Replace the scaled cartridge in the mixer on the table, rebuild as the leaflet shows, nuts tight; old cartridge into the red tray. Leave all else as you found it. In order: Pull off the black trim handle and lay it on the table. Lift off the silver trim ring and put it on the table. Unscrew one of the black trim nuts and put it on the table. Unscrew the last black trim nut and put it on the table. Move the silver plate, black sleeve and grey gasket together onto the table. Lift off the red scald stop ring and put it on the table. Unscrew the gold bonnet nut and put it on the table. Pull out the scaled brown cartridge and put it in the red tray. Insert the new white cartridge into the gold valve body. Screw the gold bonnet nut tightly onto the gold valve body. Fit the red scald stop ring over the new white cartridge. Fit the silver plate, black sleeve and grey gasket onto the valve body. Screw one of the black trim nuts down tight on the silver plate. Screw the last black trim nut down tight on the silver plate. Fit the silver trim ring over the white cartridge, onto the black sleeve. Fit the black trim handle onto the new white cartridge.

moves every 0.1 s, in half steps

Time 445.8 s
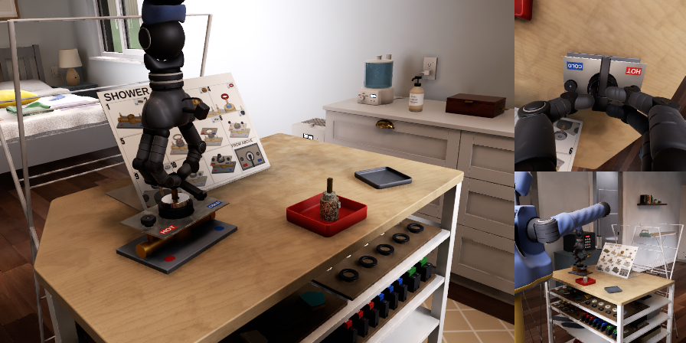C519 R459573448500600500445500417016t500480658i515517659m485519660e542456506

R504472494e518438501
R512482486498502498500e520456509
R523502481498502496500e516482515
R533524473498502496500e513496518
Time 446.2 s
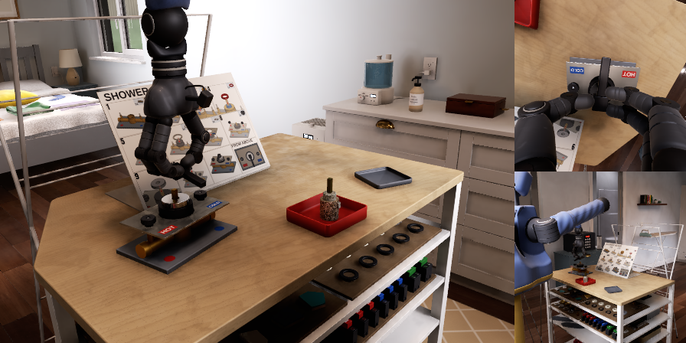C519 R463569445500600500444500417016t500480658i515517659m485519660e543450505

R541544463496500496500e511506518
R545552459496500496500
R545558461498502494500
R543560463498502494500
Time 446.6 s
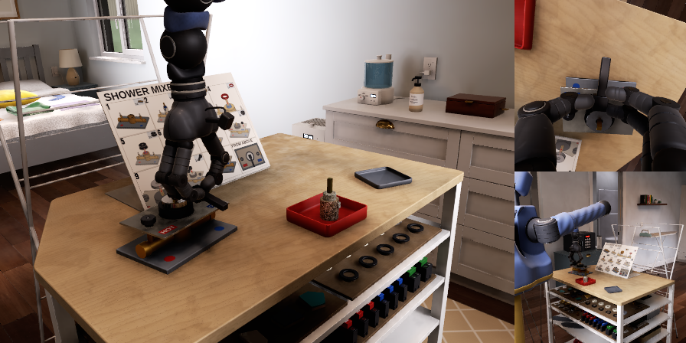C519 R473579438503600498444500417016t500480658i515517659m485519660e543456507

R541564465496502494500
R539566467
R533564471496500496500e502522508
R527560475496500496500
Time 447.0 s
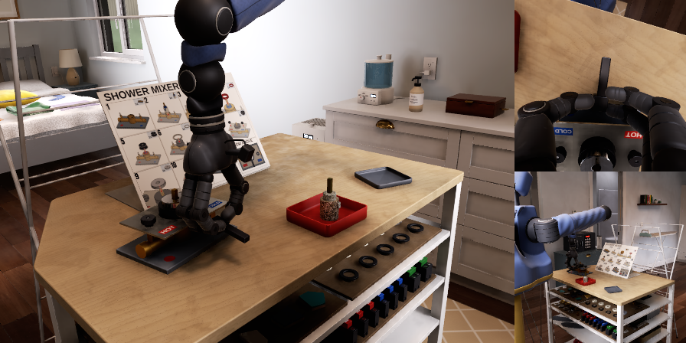C519 R482592431506600496443500418016t500480658i515517659m485519660e541465508

R515554484
R504544494
R498526498
hold
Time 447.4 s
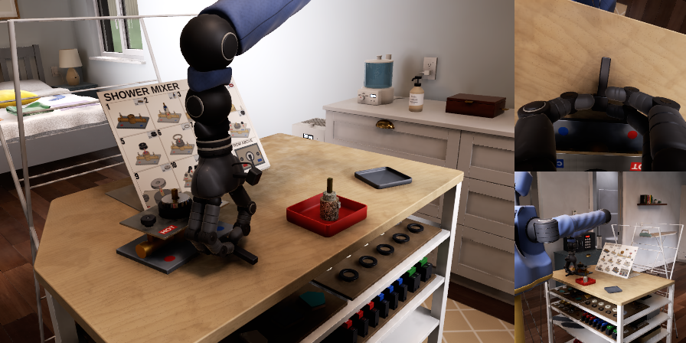C519 R484600429507600495443500418016t500480658i515517659m485519660e540472508

hold
R496502500
R496504500
R496508500
R496512500
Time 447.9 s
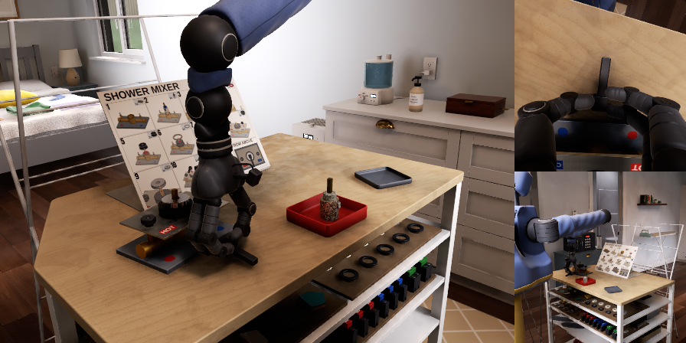C519 R484600429507600495443500418016t500480658i515517659m485519660e540472508

R496514500
R496512500
R498512500
R498514498
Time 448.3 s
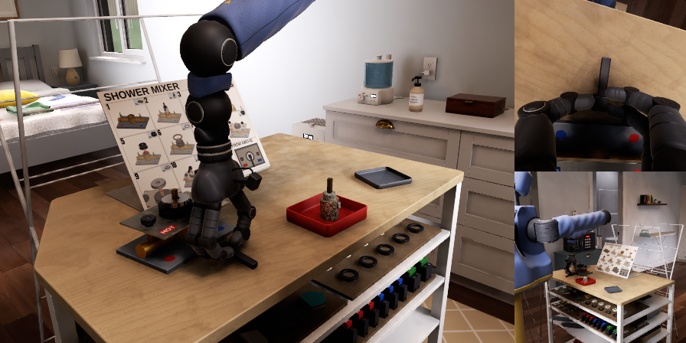C519 R484602429507600495443500418016t500480658i515517659m485519660e540473507

R496504500
hold
hold
R498504498
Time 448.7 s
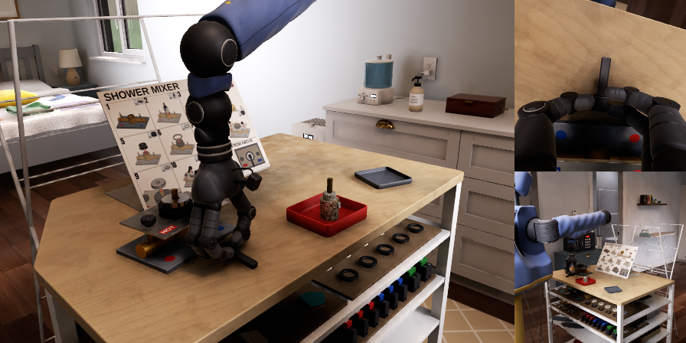C519 R484602429507600495443500418016t500479658i515517659m485519660e540473508

hold
hold
Ri500494499
R496504498500502500500t500506497i500497499m500494498
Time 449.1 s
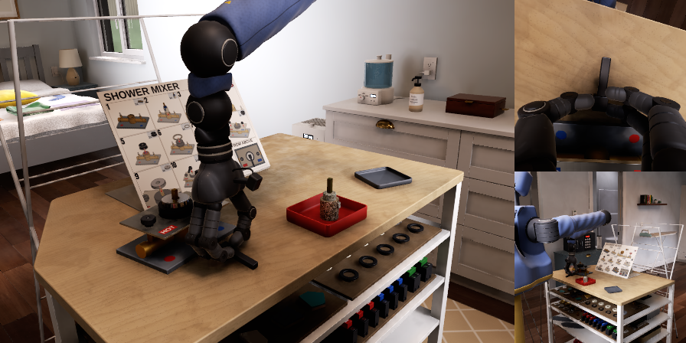C519 R484602429507600495443500418016t500479658i515517660m485519660e540473508

Rt500499500i500500499m500499500
Rt500498500i500502500m500501500
Rt500497500i500503500m500503500
Rt500497500i500504500m500504500
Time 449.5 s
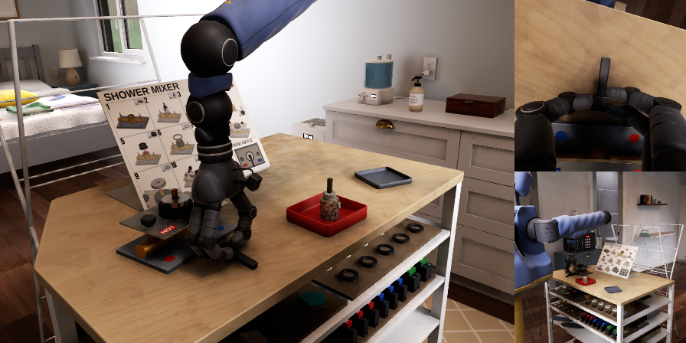C519 R484602429507600495442500419021t500476658i515518660m485521660e540473508

Rt500492501i500510500m500509500
Rt500493500
Rt500495500m500505500
R496498500
